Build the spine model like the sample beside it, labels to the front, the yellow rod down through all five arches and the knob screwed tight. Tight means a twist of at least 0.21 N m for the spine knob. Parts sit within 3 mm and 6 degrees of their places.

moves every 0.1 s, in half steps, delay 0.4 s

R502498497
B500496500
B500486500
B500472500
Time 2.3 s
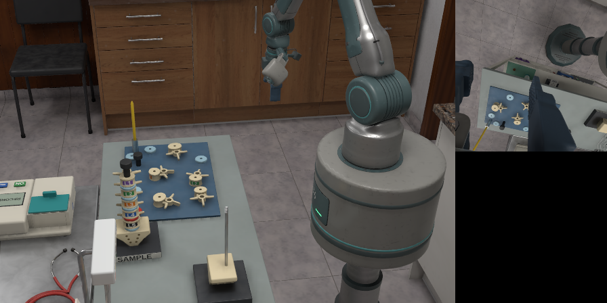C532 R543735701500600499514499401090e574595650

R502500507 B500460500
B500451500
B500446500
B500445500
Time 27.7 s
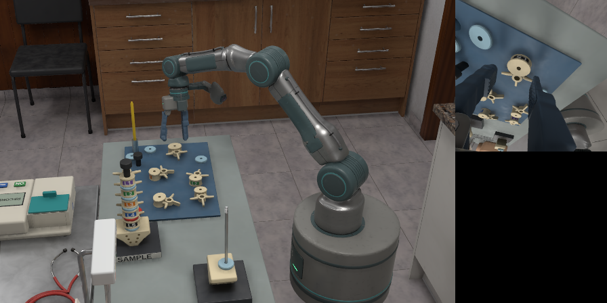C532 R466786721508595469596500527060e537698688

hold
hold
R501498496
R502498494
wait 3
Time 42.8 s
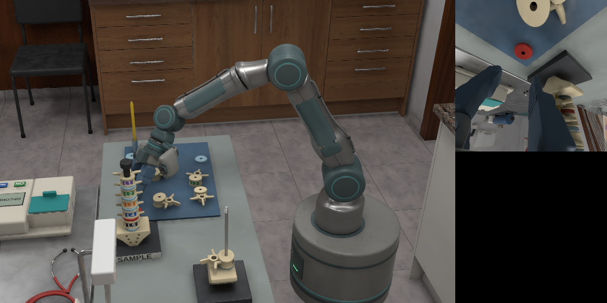C532 R436780626460583460557489419053e548681648

hold
hold
hold
hold
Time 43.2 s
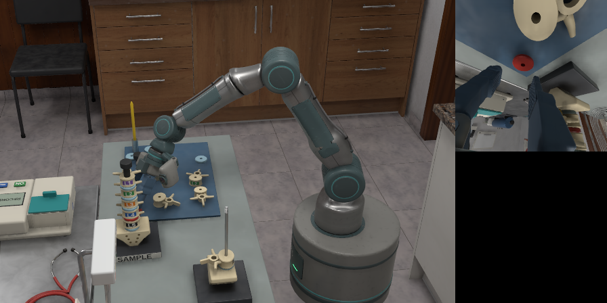C532 R436788626459582461557489418053e543683649

R501496498
R502496497
R502498497
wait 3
R504518501
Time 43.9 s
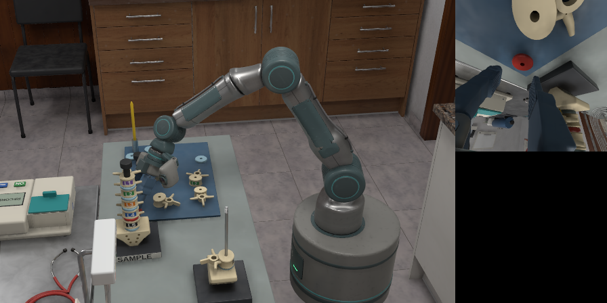C532 R436788626459583461557489418053e543683649

R506536502
R503536502
R502522501
R503510500
hold
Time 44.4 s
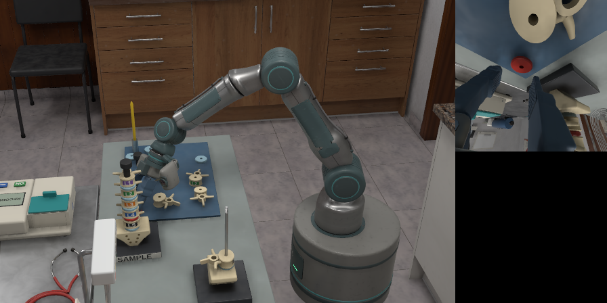C532 R436791626459583461557489418053e543684649

hold
R503500500498500499482
hold
hold
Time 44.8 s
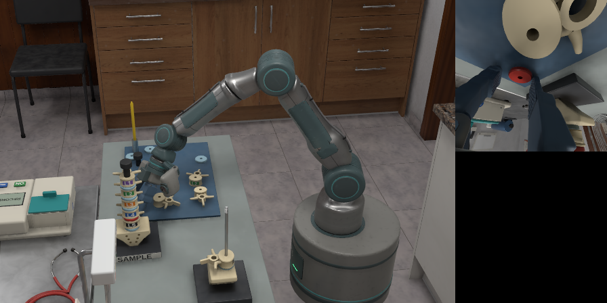C532 R436795626459582461557489418053e540685649

hold
hold
hold
R502500497500500500492
hold
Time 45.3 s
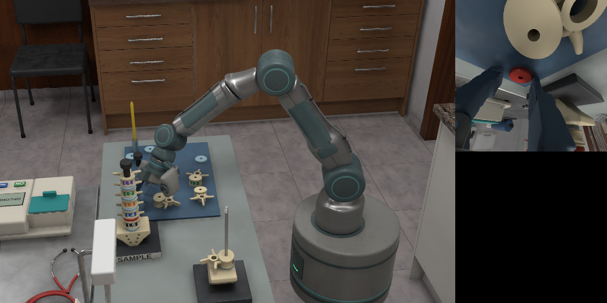C532 R436795626459582461557489418041e540685649

hold
R505482496
R509462494
R525440486500498500500
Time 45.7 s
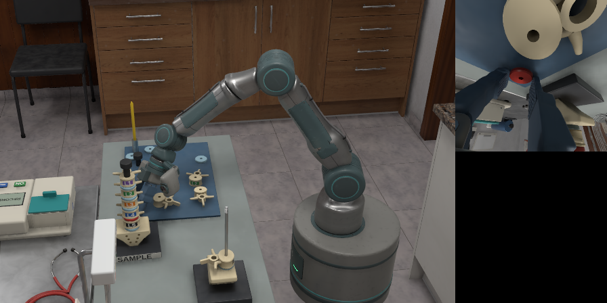C532 R436796626459582461557489418040e540685649

R542432477
R562432464500496500500
R574436455
R579440452500496500500
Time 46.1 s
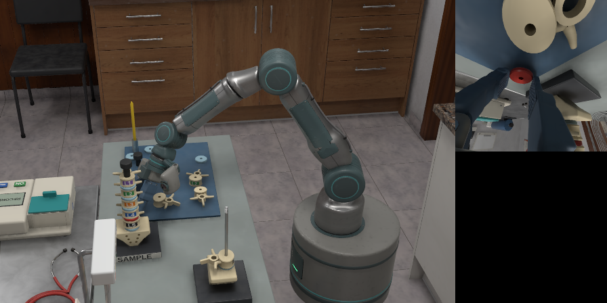C532 R437792625459582460557489418040e542684649

R582442451500494500500
R580442450498494499500
R578440449498494499500
R575440446498494499500
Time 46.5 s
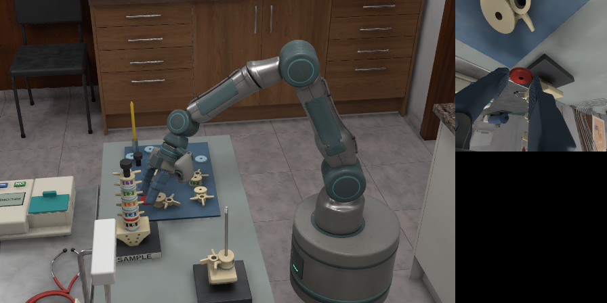C532 R449778618460582460558489420040e558676646

R573440442498494499500
R570442437500494500500
R566440435500494500500
R562438431498494499500
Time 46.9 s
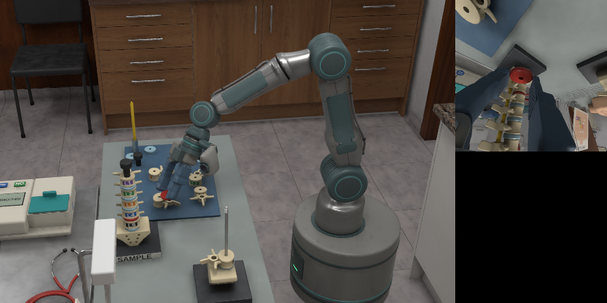C532 R466765607461582458561489422040e577671645

R558438429498494499500
R554440425498494499500
R552440421498494499500
R547440418498494499500
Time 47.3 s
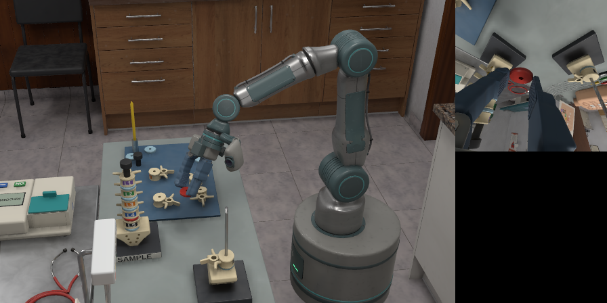C532 R481753594463582458564490424040e593669646

R544440418497494500500
R544440418497494500500
R543442420498494499500
R538454429498494499500
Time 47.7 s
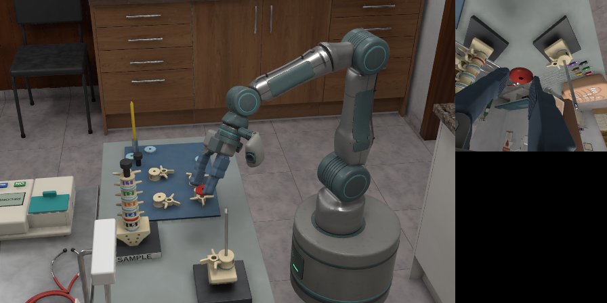C532 R493740578465583456567489426040e599669649

R532468441
R523486460
R515506476
R507508490497498500500
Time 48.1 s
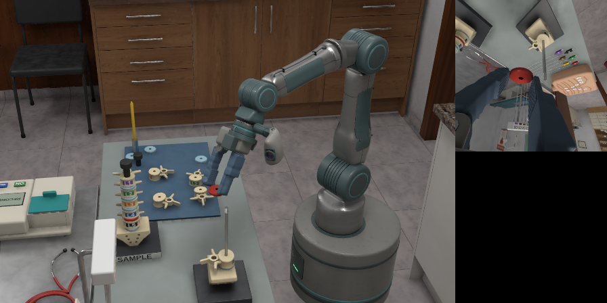C532 R502728560466583455569490428040e598669649

hold
hold
hold
hold
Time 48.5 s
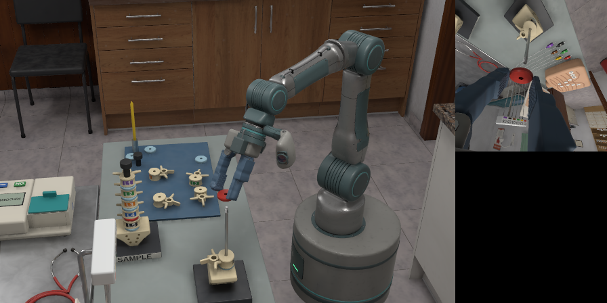C532 R507725550467583454570489430040e595669647

hold
R502498504
hold
R502498504
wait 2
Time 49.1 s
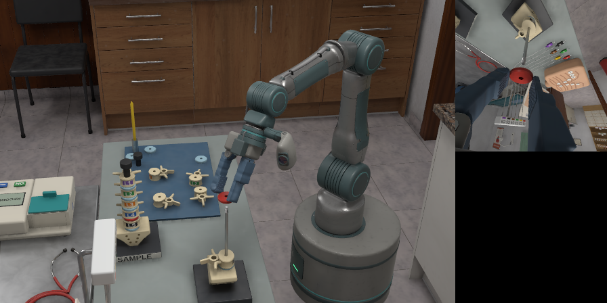C532 R507725549467582453571489430040e596669647

R502510501
R503520502
R503522502
R503516502
R502508501
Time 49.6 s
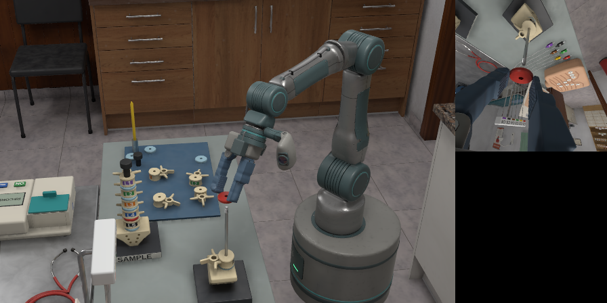C532 R507726550467582453571489430040e596669647

hold
hold
hold
R503504502
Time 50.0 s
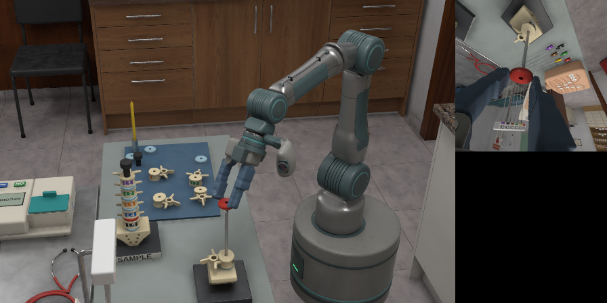C532 R508731550467582453571489430040e596669647

R503514502
R502520501
R500522503
R500536503
R502550501
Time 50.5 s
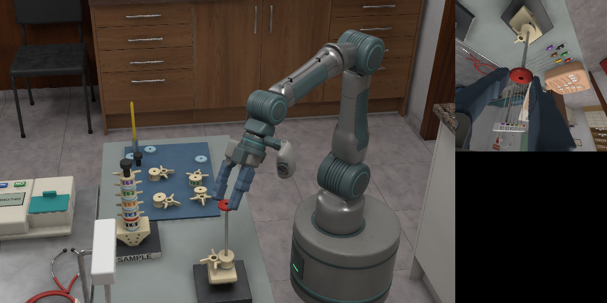C532 R508732550467582453571489430040e596669647

R502558501
R503560502
R503560502
R502558501
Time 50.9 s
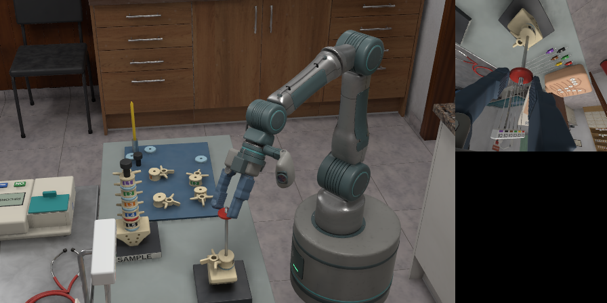C532 R507739550467582453571488430040e595669647

R500558503
R500558503
R502554501
R502546501
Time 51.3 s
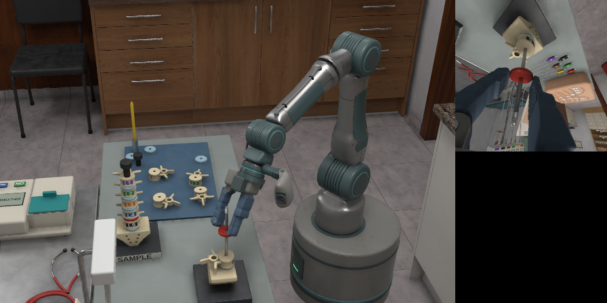C532 R508753550467582453571488430040e593669644

R500534503
R500520503
R502506501
hold
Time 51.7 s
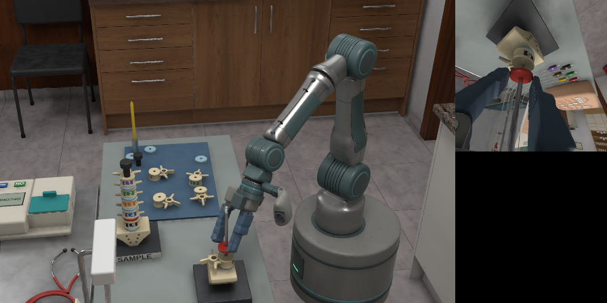C532 R508766550467582453571489430040e589670641

hold
R502498501500500500513
hold
hold
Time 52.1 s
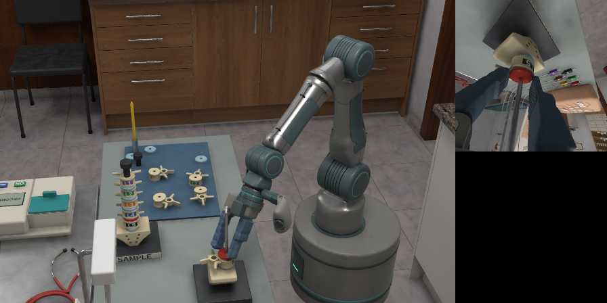C532 R507770550467582454570489430040e587670639

hold
hold
R502498504
R503498502
R506498499
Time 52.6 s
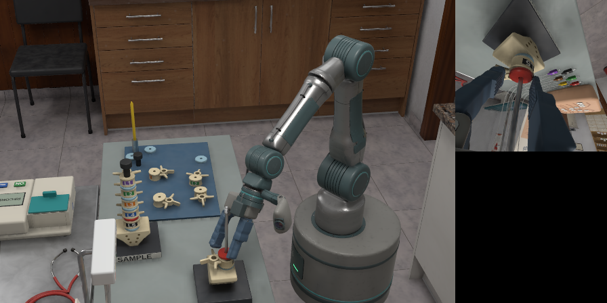C532 R507770550467582454570489430053e587670639

hold
hold
R504496501
hold
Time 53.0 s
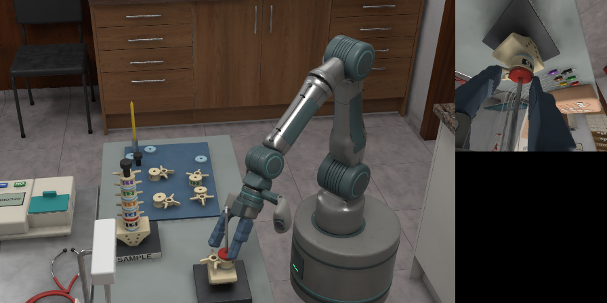C532 R508770550467582454570489430053e587670639

hold
R510486510
R520472523500498500500
R536454539500496500500
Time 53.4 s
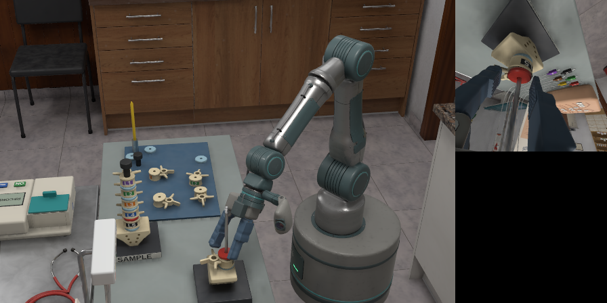C532 R508770549467582454570489430053e587670639

R542442554501494498500
R538436569504484498500
R528438579507474498500
R522440584507468498500
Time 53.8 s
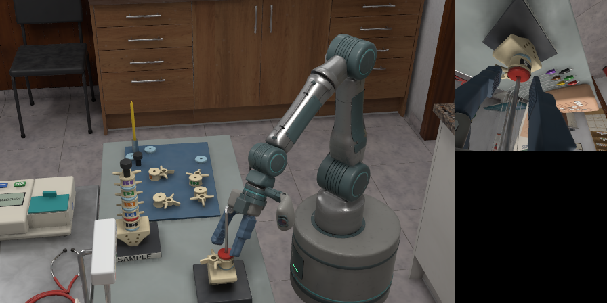C532 R510768551467582453571489430053e590670642

R520440587508464499500
R517442588508464499500
R514448585508464499500
R506458582511464498500
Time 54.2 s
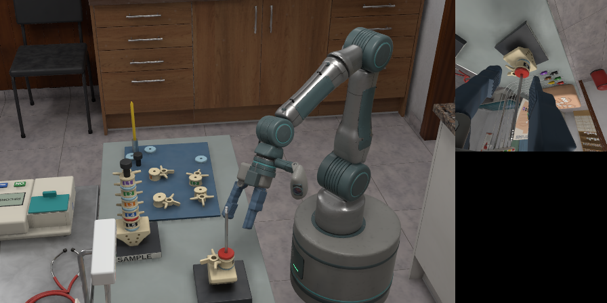C532 R518755565474583452578489439053e604670654

R496468579511464498500
R484480575510464500500
R476492572510464500505
R468502569510464500500
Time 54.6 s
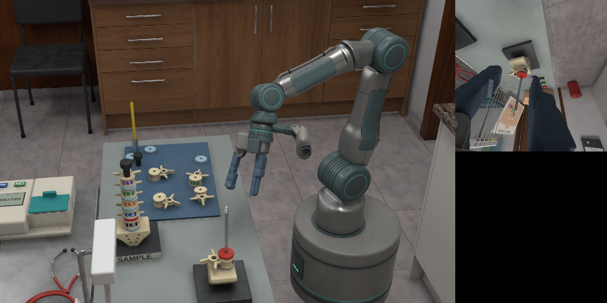C532 R522742583487585450592491462053e615672656

R461512566509464502500
R453522562509464502500
R447530560509464502500
R440538557508464503500
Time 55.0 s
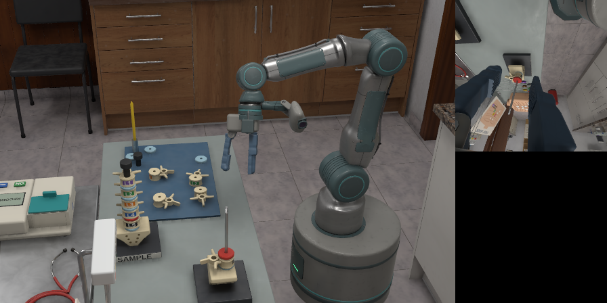C532 R519738600500588453599493488053e611671650

R434544555509464504500
R429550554509464504500
R426554552506464505500
R426556552506466505500
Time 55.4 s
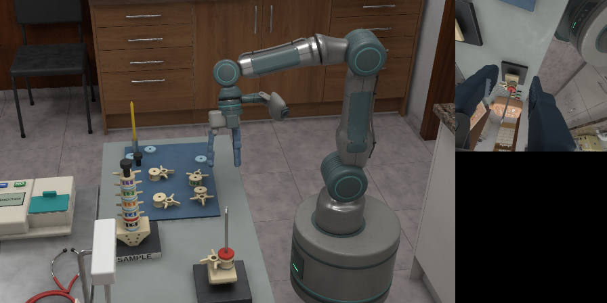C532 R509742613511591459599494515058e596669647

R425556554508466506500
R423554552507464508500
R423554550504464508500
R424556551504464508500
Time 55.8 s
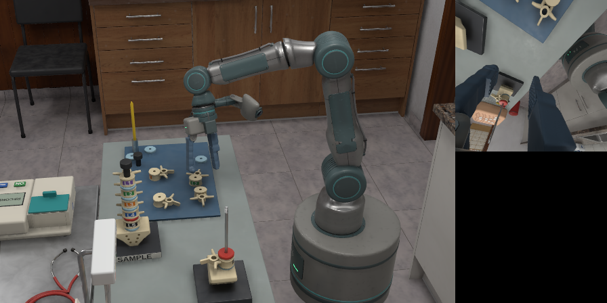C532 R494752625519593467591496541058e575671647

R423556552507464508500
R426558549505466506500
R432558544504470508500
R448556536502476507500
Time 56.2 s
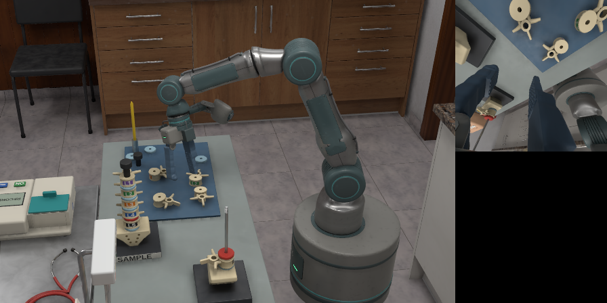C532 R478764636523594476577498564058e555678648

R462550527502482507500
R476546515502488504500
R488538506
R496522502500498503500
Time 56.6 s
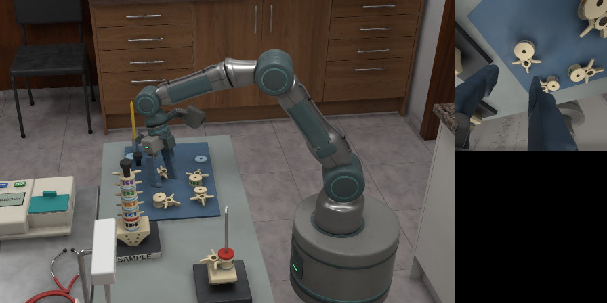C532 R462777646524596484558499581058e538687651

hold
hold
hold
hold
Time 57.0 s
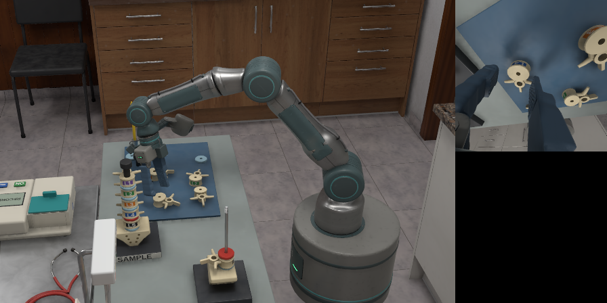C532 R456787650523596487550500587058e531692652

hold
hold
R502496497
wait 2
R501498498
hold
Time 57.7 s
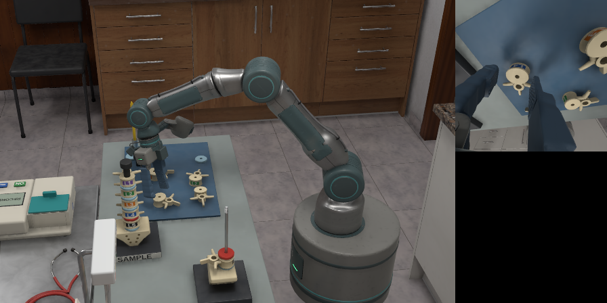C532 R456788651522597487550500587058e531692652

R501508498
R501526498
R500534497
R500528497
R501516498
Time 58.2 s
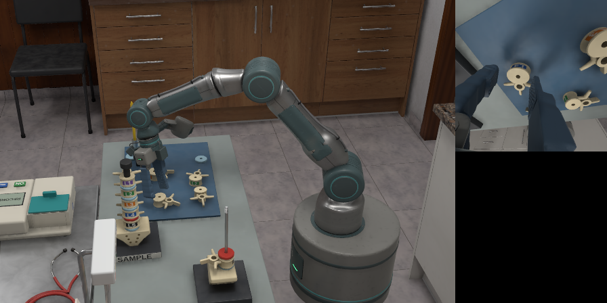C532 R455788650522597487550500587058e531692652

R503506500
hold
hold
R501496498500500500482
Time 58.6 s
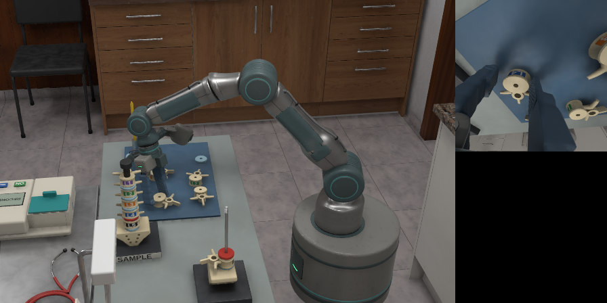C532 R455795650523597487550500587058e528694652

R501498498
hold
R503498500
hold
hold
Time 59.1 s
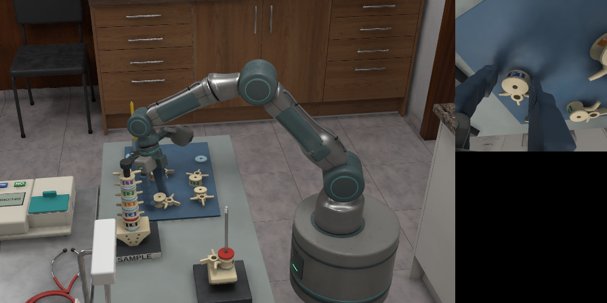C532 R455796650522597487550500587058e528695652

hold
R503498500500500500490
hold
hold
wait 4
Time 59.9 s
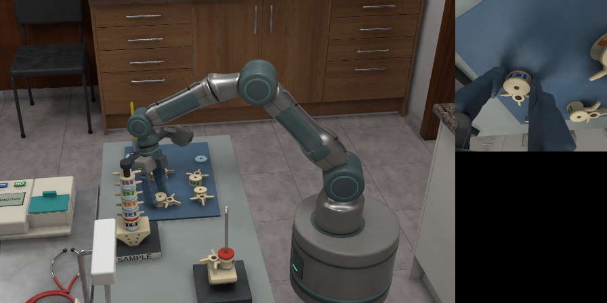C532 R455796650523597487550500587046e528695652

R502480497
R506460492502506501500
R512444477502516501500
R520438463500526500500
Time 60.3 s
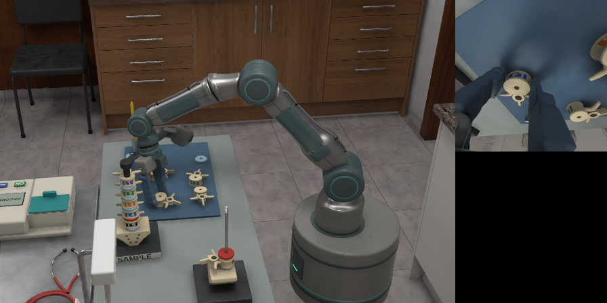C532 R455796650523597487550500587046e528695652

R524444455498532499500
R526454452498534499500
R526462449498536499500
R526462449497538500500
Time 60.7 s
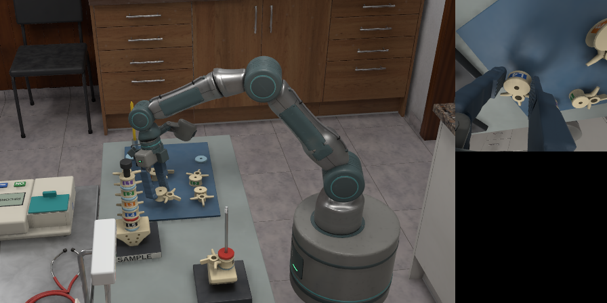C532 R457787647521597486557500582046e532691651

R527464450497538500500
R527464450500536500500
R524464451500536500500
R526464449497536500500
